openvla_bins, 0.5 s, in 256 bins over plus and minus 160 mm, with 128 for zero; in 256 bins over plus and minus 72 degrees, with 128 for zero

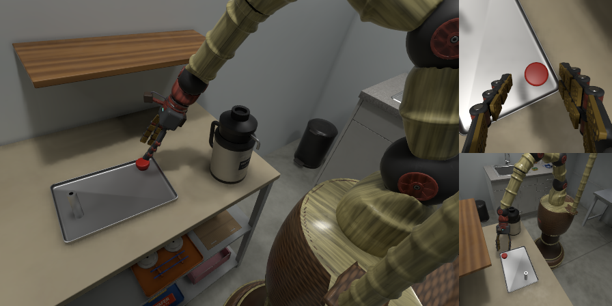R -265 -20 841, -60 66 45, -20 -67 72, 68. Base. Camera 1454, 16 -74 -65

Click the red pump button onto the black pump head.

117 138 137 129 126 129 131 128 128 128
